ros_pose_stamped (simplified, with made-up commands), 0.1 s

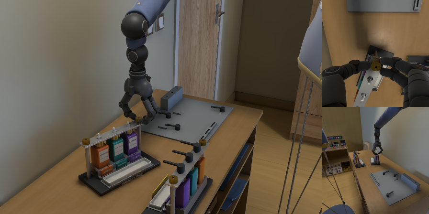R 722 -207 166, 0 0 -100, -84 54 0, 23, tips 0 -24 159, 15 21 160, -15 22 160. Base. Camera 705 1090 841, -5 -90 -43, -100 5 1
pose: {position: {x: 0.7215, y: -0.2067, z: 0.1660}, orientation: {x: 0.480, y: -0.877, z: 0.001, w: 0.001}}
gripper: {position: 0.0225}
thumb: {thumb_x: 0.0000, thumb_y: -0.0235, thumb_z: 0.1588}
index: {index_x: 0.0152, index_y: 0.0213, index_z: 0.1601}
middle: {middle_x: -0.0152, middle_y: 0.0217, middle_z: 0.1602}
base: {forward: 0.0000, left: 0.0000, turn_left: 0.000}

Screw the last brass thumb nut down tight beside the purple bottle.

pose: {position: {x: 0.7222, y: -0.2058, z: 0.1658}, orientation: {x: 0.653, y: -0.757, z: 0.001, w: 0.000}}
gripper: {position: 0.0221}
thumb: {thumb_x: 0.0000, thumb_y: -0.0232, thumb_z: 0.1588}
index: {index_x: 0.0152, index_y: 0.0212, index_z: 0.1600}
middle: {middle_x: -0.0152, middle_y: 0.0212, middle_z: 0.1601}
